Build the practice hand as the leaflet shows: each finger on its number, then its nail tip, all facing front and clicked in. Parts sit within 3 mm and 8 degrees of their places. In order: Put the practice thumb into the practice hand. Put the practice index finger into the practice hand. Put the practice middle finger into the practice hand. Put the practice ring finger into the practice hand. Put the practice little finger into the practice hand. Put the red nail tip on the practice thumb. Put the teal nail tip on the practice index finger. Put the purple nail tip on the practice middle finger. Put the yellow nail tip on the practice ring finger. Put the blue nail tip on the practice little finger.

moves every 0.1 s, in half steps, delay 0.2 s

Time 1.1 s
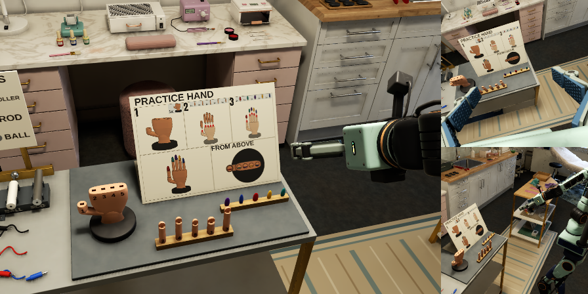C538 R553613390486564576598497521138e637535302

hold
B502502501
B506506504
B512512507
B518518511
B523524515
B526528517
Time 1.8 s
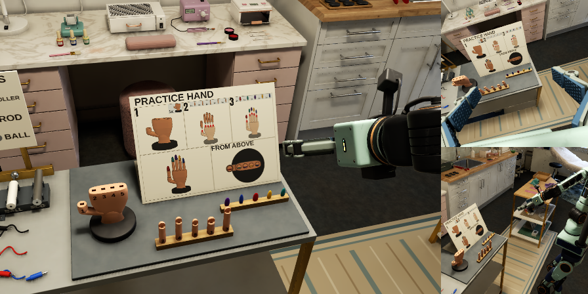C538 R546613392484563576597497523138e632535306

B530531519
B533534521
B535536523
B535537523
B534536522
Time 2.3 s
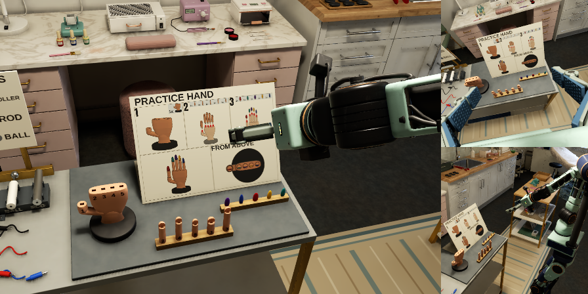C538 R521613401479564574595497530138e612535321

B532535521
B530532520
B527528518
B522523514
B517517511
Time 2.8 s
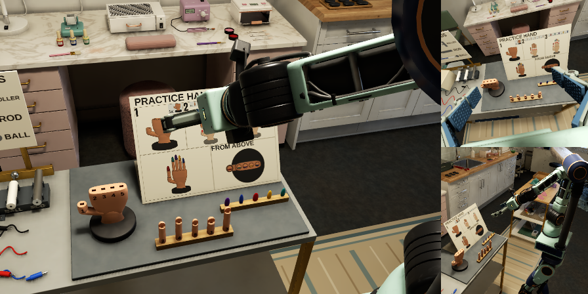C538 R493613408473564572593497537138e591535335

B512512508
B506506504
hold
hold
hold
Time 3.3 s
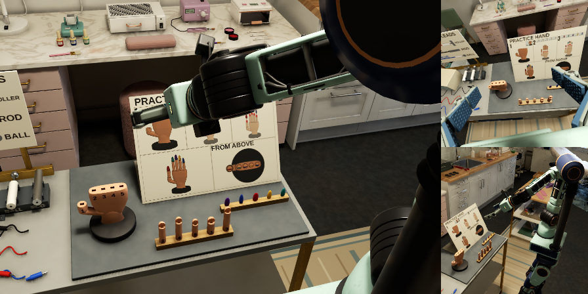C538 R485613409471564572592497540138e584535339

hold
hold
R502502501
R505514504496504499500
R511532512488512498500
R519552518480520499500e462496502
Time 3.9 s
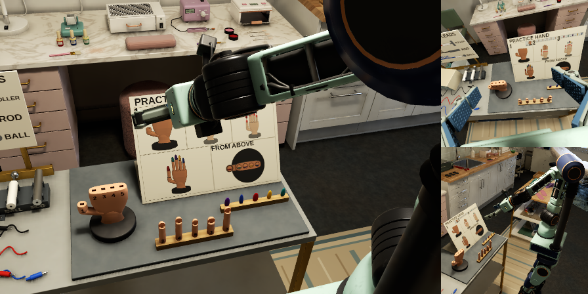C538 R486614409472565571592497539138e583534339

R525570520473526498500e451496506
R530584523467532499500e440498515
R532592521463538503500e437500526
R530594520462540505500
R527594515461540506500
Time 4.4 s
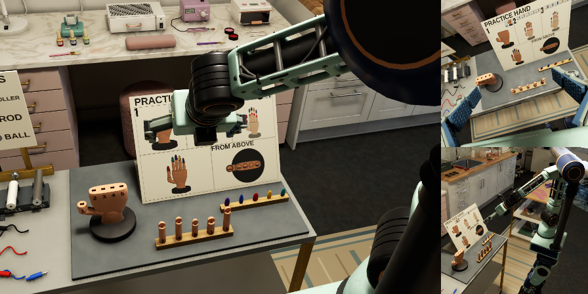C538 R492633415489581557599504513138e570534343

R521592509462538508500
R513582506468534510500e458512554
R509570502473530511500e471512554
R506550502480524509500
R501530498488514505500
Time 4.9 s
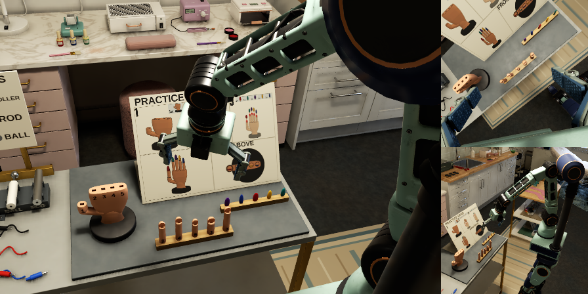C538 R497657417498595531597510476138e557536356

hold
hold
R500500500
hold
hold
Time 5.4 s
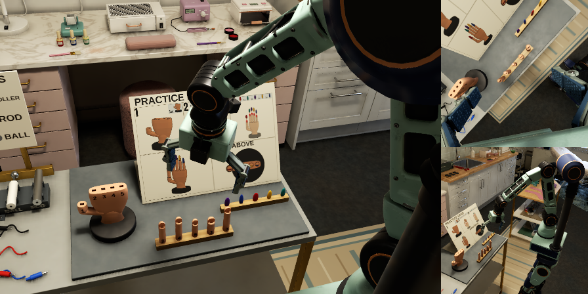C538 R498660417497597526595511470138e555537359

R502504501497502500500
R503514503492508504500
R506530505486518507500
R506546508478530511500e490516549
R508558512473540514500e491522568
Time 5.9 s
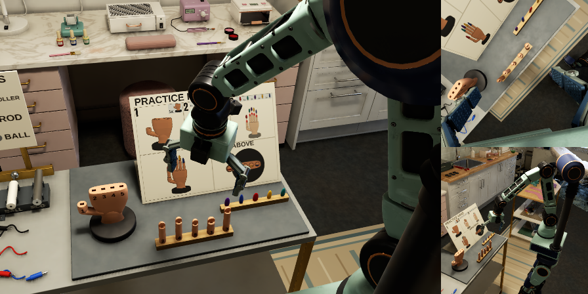C538 R498664418496598520592511463138e553538362

R509564518469548518500e497528578
R509564523468554520500e505532585
R507560529468558523500
R507554535471558523500
R508546538474554522500
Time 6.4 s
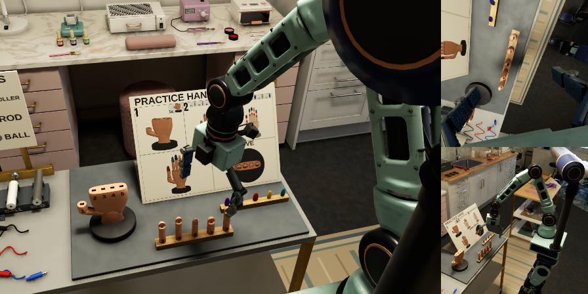C538 R500680423484599497563508423138e553546383

R507536535481546520500
R507526529486536514500
R503514518492522509500
R502506507
R502502501
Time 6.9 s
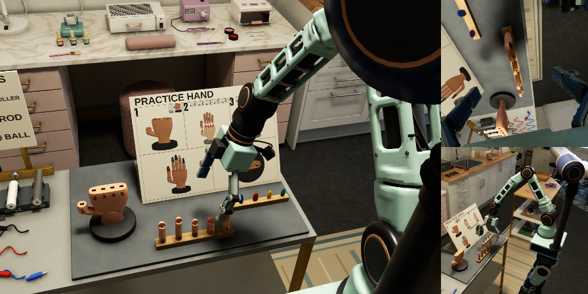C538 R502689431466594490529500404138e561554398

R500500500500500500500
hold
R500500500500500500460
R504514498500500500460
R508534496500500500460
R509552495500500500460
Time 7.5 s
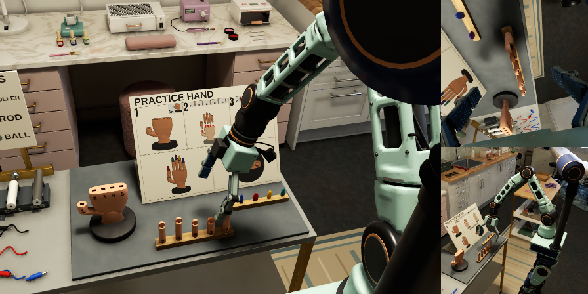C538 R502690431466593490528500404131e562555399

R511560493500500500460
R509560495500500500460
R504552498500502500460
R502540501501502498467
R500530500501500498500
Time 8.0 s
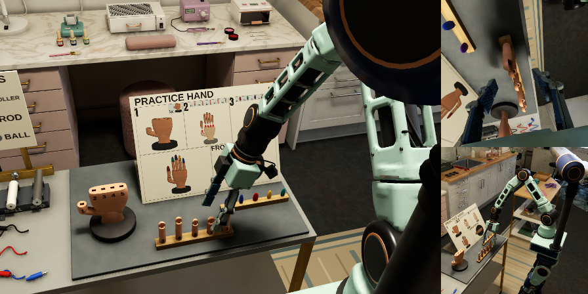C538 R505705430465593490527499404054e562564409

R500518500
hold
hold
R501500498500500500464
R500500500
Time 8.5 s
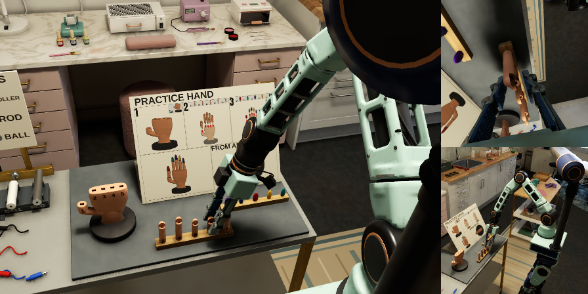C538 R505709430466593490527500404036e561567411

hold
hold
hold
hold
hold
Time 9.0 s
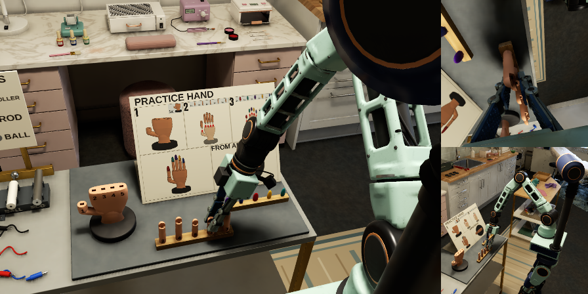C538 R505709430466593490527500404018e561567411

hold
R500480500
R500458500
R497434500
R493420499e494448445
R482408500
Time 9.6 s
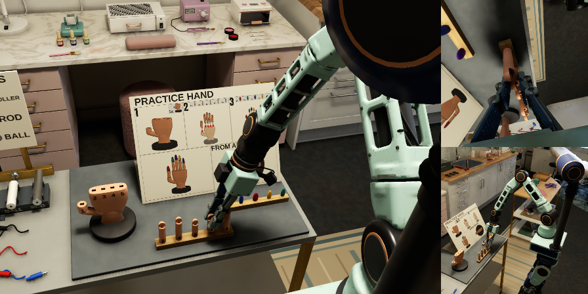C538 R505703430466594490527500404018e562561406

R467402499
R452404502
R438408500
R426422501
R415430502
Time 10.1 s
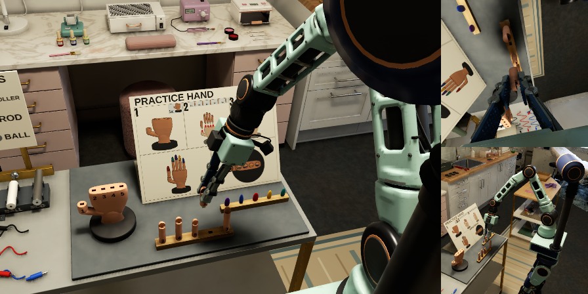C538 R496678430466594490527500404018e558548390

R408444501
R402454502
R397464502
R394474503
R389484502
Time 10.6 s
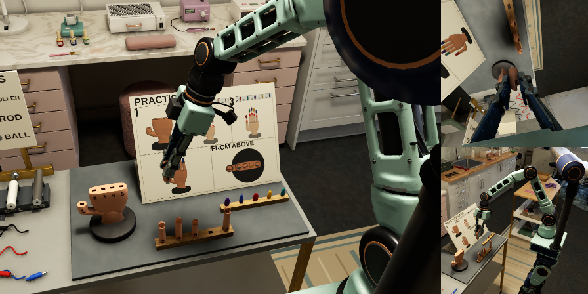C538 R472662431467594490528499404018e548550387

R389494502
R391508503
R394522503
R398540501
R409554503
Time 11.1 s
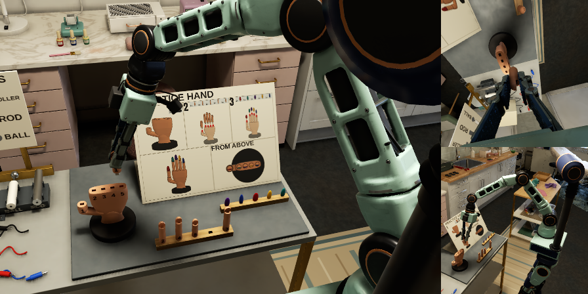C538 R443660432467594489528499404018e530562392

R433560502
R459560502
R482548500
R493534502
R500516500
